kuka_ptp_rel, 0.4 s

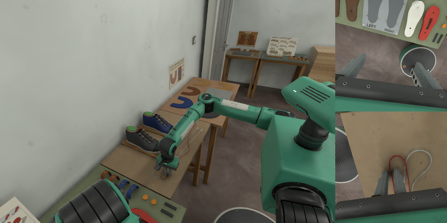R joints 92 10 -103 88 92 -77 -15, 573 47 12, 0 1 -100, 100 3 0, 14. L joints 165 70 -139 95 113 -112 19, 456 533 367, 0 0 -100, 0 -100 0, 110. Torso joints 534. Base. Camera 314 599 817, 35 -76 -54, -91 -41 -2

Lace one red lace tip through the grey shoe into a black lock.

R: PTP_REL {A1 -0.02, A2 -0.14, A3 0.01, A4 -0.14, A5 0.06, A6 -0.09, A7 -0.01}
R: GRIP(0.0)
